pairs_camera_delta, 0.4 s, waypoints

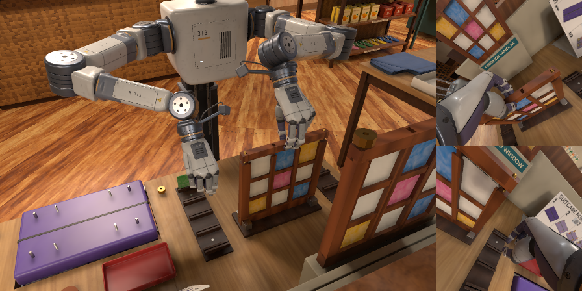R -25 112 796, 3 80 60, 38 55 -74, 2, tips 15 35 124, 16 59 125, 6 43 74, -10 40 66, -21 39 59. L 171 -10 758, 3 81 59, -36 -54 76, 13, tips 16 -33 124, 24 -61 125, 7 -60 125, -10 -43 56, -22 -42 51. Base. Camera 719, -3 -80 -60

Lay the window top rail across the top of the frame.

R: position x=+0 y=+0 z=+0 grip=+1 thumb thumb_x=+0 thumb_y=+0 thumb_z=+0 index index_x=+0 index_y=+0 index_z=+0 middle middle_x=+0 middle_y=+0 middle_z=+0 ring ring_x=+0 ring_y=+0 ring_z=+0 little little_x=+0 little_y=+0 little_z=+0 | L: position x=+0 y=+8 z=+6 rotation rx=+0.0 ry=-0.1 rz=-0.1 grip=-13 thumb thumb_x=+1 thumb_y=-19 thumb_z=-6 index index_x=-1 index_y=+9 index_z=-3 middle middle_x=-2 middle_y=+13 middle_z=-6 ring ring_x=+0 ring_y=+0 ring_z=+0 little little_x=+0 little_y=+0 little_z=+0 | base forward=+0 left=+0 turn_left=+0.0
